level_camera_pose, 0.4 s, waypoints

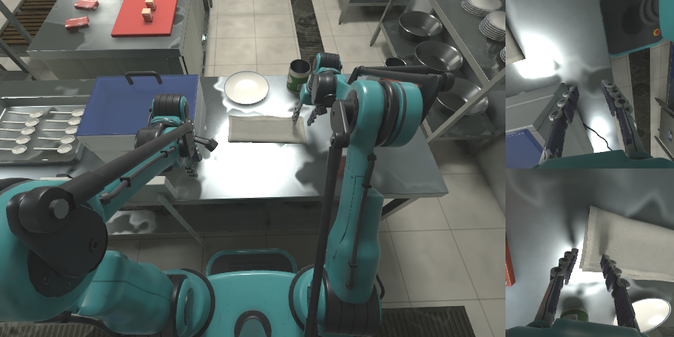R 194 756 610, -10 100 0, -99 -10 1, 46. L -183 676 368, -1 100 0, -3 0 -100, 47. Camera 798, 0 88 47, 100 0 0
R548689402490600500401490501046 L454669342499600500497500400047

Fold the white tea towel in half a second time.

R548695402490599500401490502046 L454669342500600498497498400047
